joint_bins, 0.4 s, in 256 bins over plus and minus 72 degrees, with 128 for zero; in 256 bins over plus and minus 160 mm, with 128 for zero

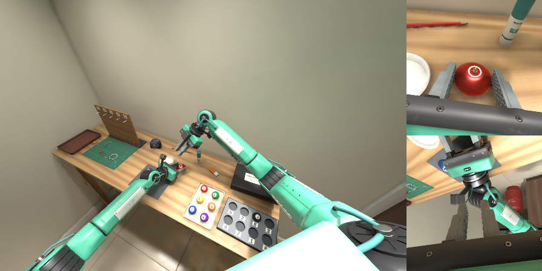R joints 45 24 -32 90 -102 90 114, 637 -89 1009, 0 68 -74, -95 -22 -20, 20. L joints 41 12 -60 69 -113 25 -30, 700 -91 819, 46 -75 -47, -85 -53 0, 54. Torso joints 704. Camera 137 -30 1506, 73 -26 -63, -34 -94 0

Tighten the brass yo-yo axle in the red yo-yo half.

128 128 128 128 128 128 128 45 128 128 128 127 129 128 127 103 128
